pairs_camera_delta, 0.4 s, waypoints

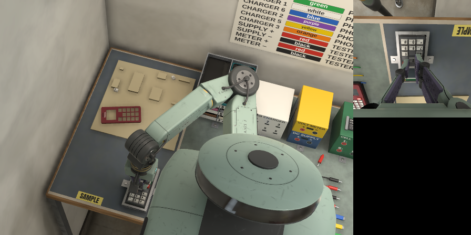R -108 200 1597, -7 51 86, -96 -26 8, 13. Base. Camera 1525, 5 -51 -86

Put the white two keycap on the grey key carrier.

grip=+15 | base forward=+0 left=+0 turn_left=+0.0
